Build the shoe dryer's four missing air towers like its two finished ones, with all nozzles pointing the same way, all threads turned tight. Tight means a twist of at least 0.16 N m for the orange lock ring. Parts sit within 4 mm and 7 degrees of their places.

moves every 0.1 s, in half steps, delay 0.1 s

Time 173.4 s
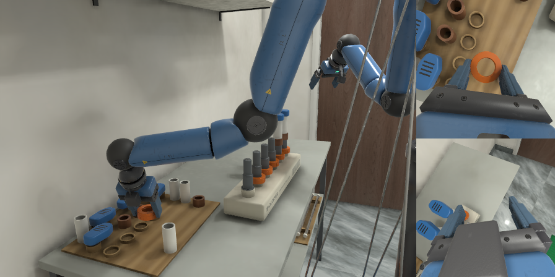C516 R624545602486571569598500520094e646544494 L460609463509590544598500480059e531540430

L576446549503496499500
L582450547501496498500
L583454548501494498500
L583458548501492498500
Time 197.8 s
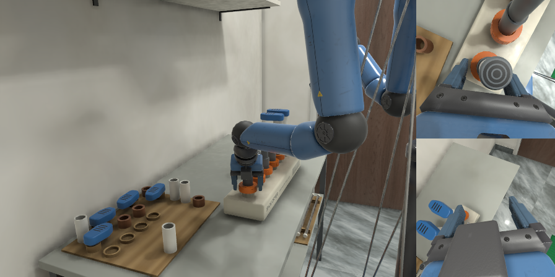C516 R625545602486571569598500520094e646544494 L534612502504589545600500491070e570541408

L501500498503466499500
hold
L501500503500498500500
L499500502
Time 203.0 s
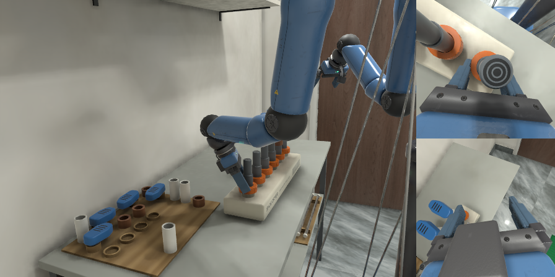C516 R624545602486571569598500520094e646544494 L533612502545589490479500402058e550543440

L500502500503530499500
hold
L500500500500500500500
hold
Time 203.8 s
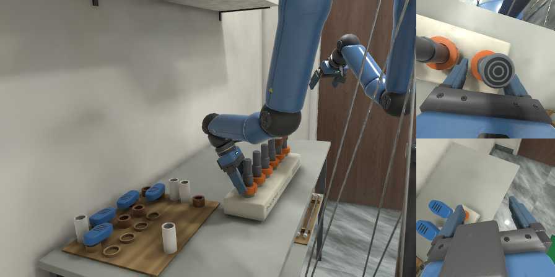C516 R624545602486571569598500520094e646544494 L533612503544589486470500405070e548542446

L499498497500422500500
L501498498500422500500
L501500498500426500485
L501500498500450500500
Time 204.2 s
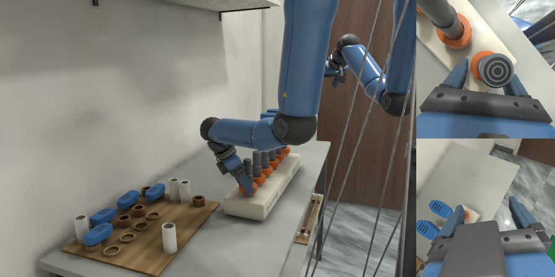C516 R624544602486571569598500520094e646544494 L533612502544589513528500404070e554544434

L500500500500480500500
hold
hold
hold
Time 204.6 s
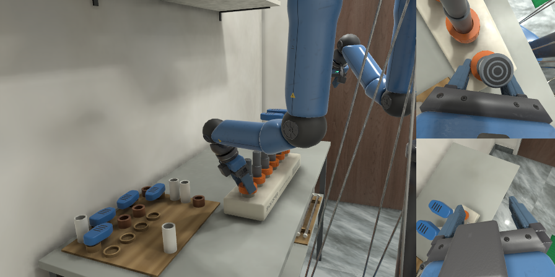C516 R625545602486571569598500520094e646544494 L533612502542589519543500410059e558544429

L500502500500502500500
L499502502500528500500
L499502502500558500500
L499502502502574501500
L501502503502578501500
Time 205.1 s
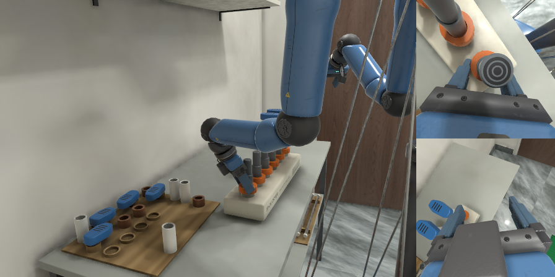C516 R625544602486571569598500520094e646544494 L533612502545589510523500403059e554544434

L501502503502580501500
L501502503502576501511
L500500500502552501500
L500500500
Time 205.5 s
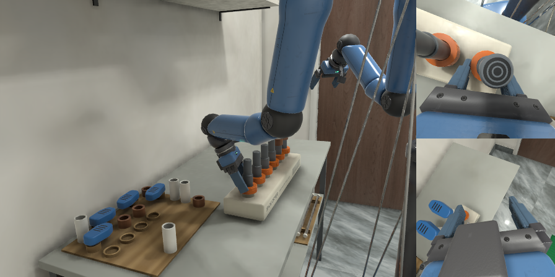C516 R624545602486571569598500520094e646544494 L533612502543589484465500406059e548542445

L500500500500504500500
hold
hold
L500500500500498500500
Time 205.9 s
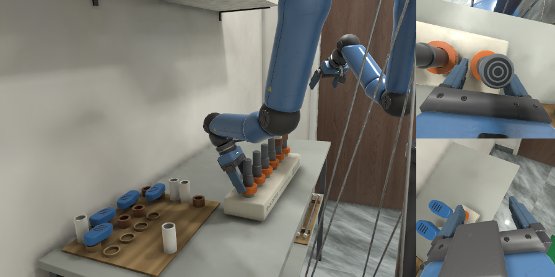C516 R624545602486571569598500520094e646544494 L533612503541589480456500410070e548541447

L501500498500466500500
L501500498500428500500
L502500496502408501500
L500500496502402501500
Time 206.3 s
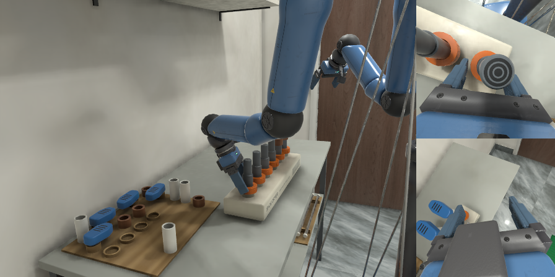C516 R624545602486571569598500520094e646544494 L533612502545589491482500402070e550542442

L502500496500402500500
L501500498500404500500
L502500501500404500500
L502500501500404500500
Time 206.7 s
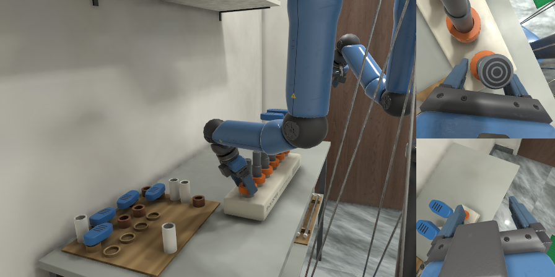C516 R624544602486571569598500520094e646544494 L533612502541589520545500411070e560544427

L503500499500406500500
L502500496500410500483
L501498498501434498500
hold
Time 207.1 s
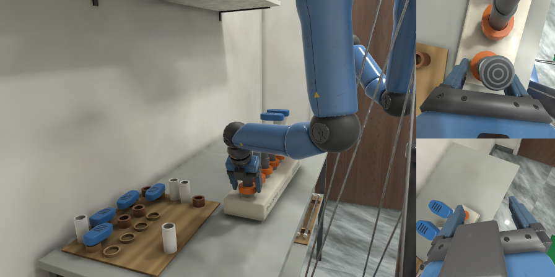C516 R624545602486571569598500520094e646544494 L534613502513589543596500470070e570542412

L499500502500494500500
hold
hold
hold
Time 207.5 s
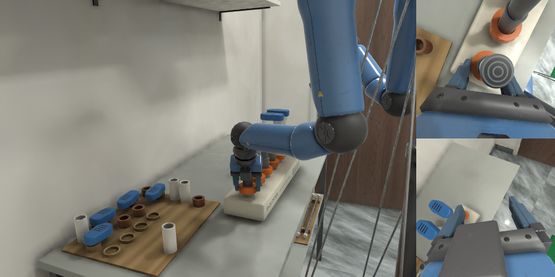C516 R624544602486571569598500520094e646544494 L534612501508589545599499483059e571541409

L499502502500524500494
L497502501500560500500
L497502501499586502500
L498502504499598502500
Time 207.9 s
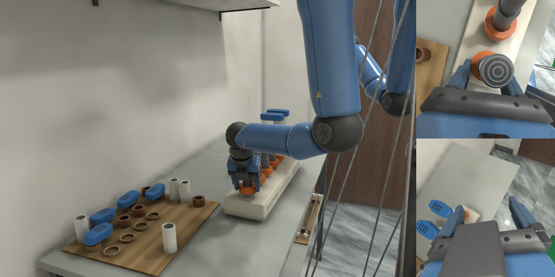C516 R624544602486571569598500520094e646544494 L534612501514589543595499470058e569542414

L498502504502588501500
L497500501503550499500
L498500499
hold
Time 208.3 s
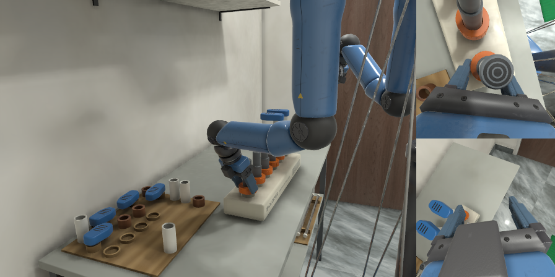C516 R624545602486571569598500520094e646544494 L534612502537589528560500420059e561544425

L500500500499506502500
hold
hold
L499500502500528500500
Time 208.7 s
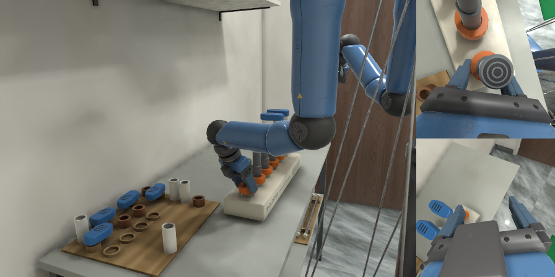C516 R624545602486571569598500520094e646544494 L534612502537589527560500420059e561544425

L499500502500548500511
L501500503500538500500
hold
hold
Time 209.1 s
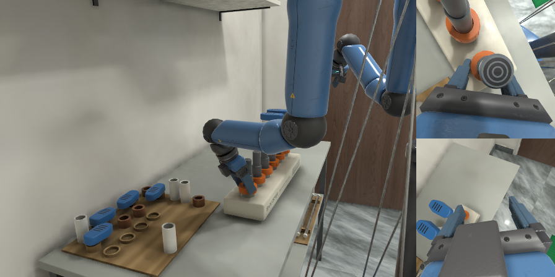C516 R624544602486571569598500520094e646544494 L533612502541589520543500410060e558544430

hold
hold
hold
hold
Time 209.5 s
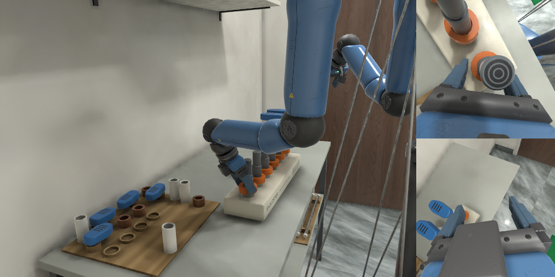C516 R624545602486571569598500520094e646544494 L533612502542589518540500408070e557544430

hold
L500484500
L498466499
L497446496498502504500
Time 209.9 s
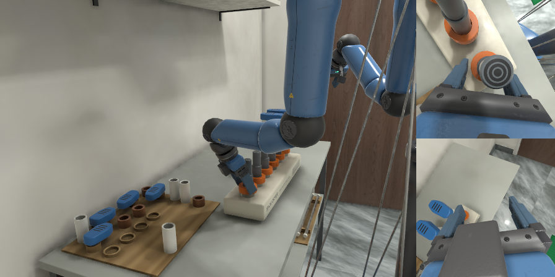C516 R624545602486571569598500520094e646544494 L533611502542589518539500408070e557544430

L496434494496502509500
L489438490495504515500
L481452488492506521500
L466470492489506526500
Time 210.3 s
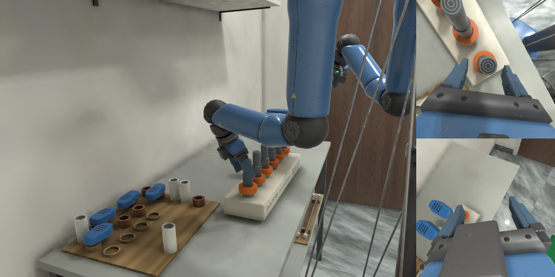C516 R624545602486571569598500520094e646544494 L532598501536592515538500407070e559544428

L450490497488508530484
L434514507487510531500
L422536517487510536500
L424550531488512537500
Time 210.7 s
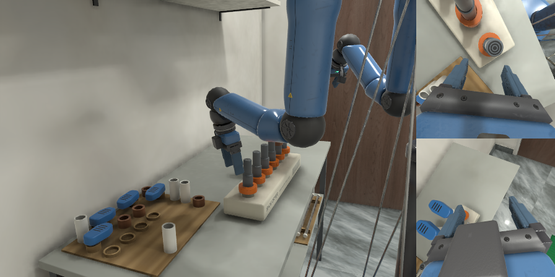C516 R624545602486571569598500520094e646544494 L521596500515599505532500405064e557544431

L429558543491512536500
L434562548493512532500
L437560547495510524500
L439554537496508516500
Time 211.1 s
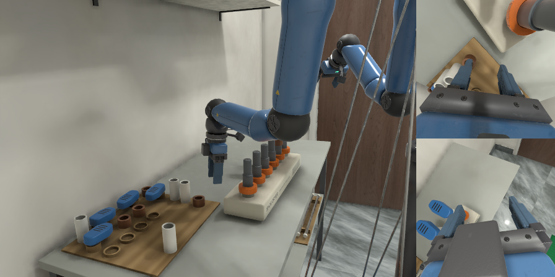C516 R624545602486571569598500520094e646544494 L505608509490599497524500403054e551543441

L443544525499504511500
L457532514501502507500
L471520508
L486510502
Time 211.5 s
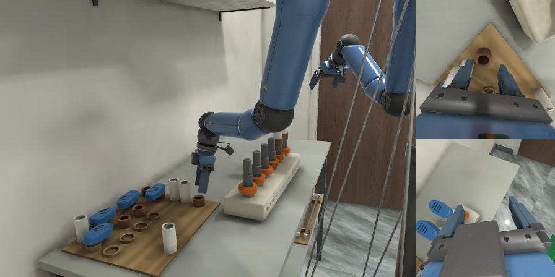C516 R624545602486571569598500520094e646544494 L494618515481598496520500402054e545540451

hold
hold
hold
L502518501499502502500
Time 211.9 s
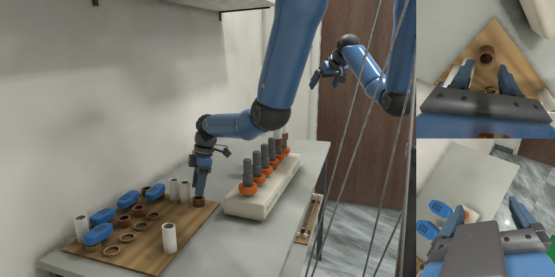C516 R624545602486571569598500520094e646544494 L492619515480598496520500402054e544539452

L504538502
L502544501
L500540500
L500526500
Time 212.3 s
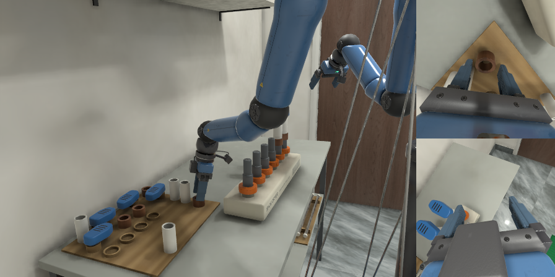C516 R624545602486571569598500520094e646544494 L492626516479598496519500402054e543538455

L500510500
L500502500
hold
hold
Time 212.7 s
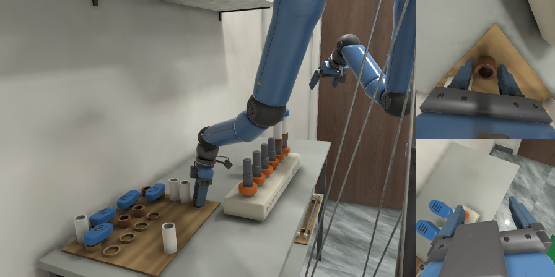C516 R624545602486571569598500520094e646544494 L492630516479598496519500402054e542538456

L500498500500500500480
hold
hold
hold
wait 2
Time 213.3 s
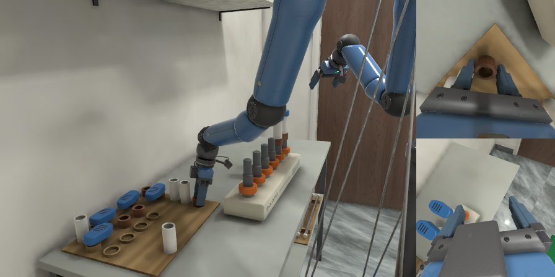C516 R624545602486571569598500520094e646544494 L492630516479598496519500402042e542538456

L500500500
L500500500500500500492
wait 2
L502482501500500500490
L505464503
L519448512500502500500
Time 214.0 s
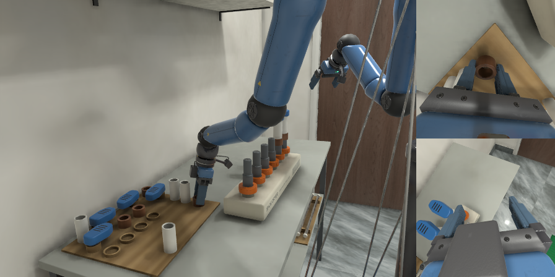C516 R624545602486571569598500520094e646544494 L492628516479598496519500402041e542538456

L534436521500504500500
L551430532500506500500
L563434540498508499500
L569438545498508499500
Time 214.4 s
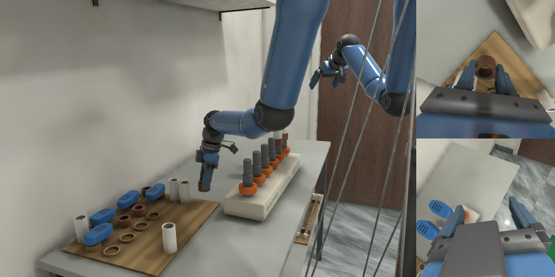C516 R624545602486571569598500520094e646544494 L499615520479598497516501401041e547540452

L571442546500508500500
L571444546500510500500
L573444547501510498500
L573442547499510497500
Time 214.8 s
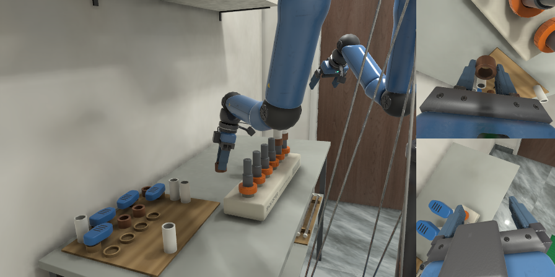C516 R624545602486571569598500520094e646544494 L515602530478598498509500400041e551540455

L571442546498508499500
L571442546500508500500
L571444546500508500500
L572446549500510500500
